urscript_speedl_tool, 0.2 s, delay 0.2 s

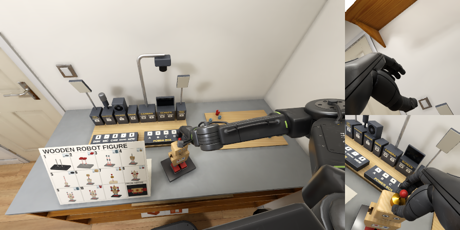R 33 513 307, -26 96 -6, -19 0 98, 18, tips 13 23 104, 20 54 105, 5 53 105, -9 35 47, -18 35 43. L -441 167 243, 1 59 80, 26 77 -58, 50, tips 13 -8 104, 17 -71 106, 3 -70 105, -11 -71 102, -23 -72 92. Base. Head -12 48. Camera 1597, 0 74 67, 100 0 0

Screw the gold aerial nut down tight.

speedl(in_tool([0.000, -0.003, -0.001, -0.01, -0.02, 0.02]), a=5) # right
rq_move(246) # right
set_thumb([0.000, 0.000, 0.000]) # right
set_index([0.000, 0.000, 0.000]) # right
set_middle([0.000, 0.000, 0.000]) # right
set_ring([0.000, 0.000, 0.000]) # right
set_little([0.000, 0.000, 0.000]) # right
speedl(in_tool([-0.001, 0.001, -0.001, 0.00, 0.00, 0.00]), a=5) # left
rq_move(98) # left
set_thumb([0.000, 0.000, 0.000]) # left
set_index([0.000, 0.000, 0.000]) # left
set_middle([0.000, 0.000, 0.000]) # left
set_ring([0.000, 0.000, 0.000]) # left
set_little([0.000, 0.000, 0.000]) # left
set_base([0.000, 0.000, 0.00])
set_head([0.00, 0.00])
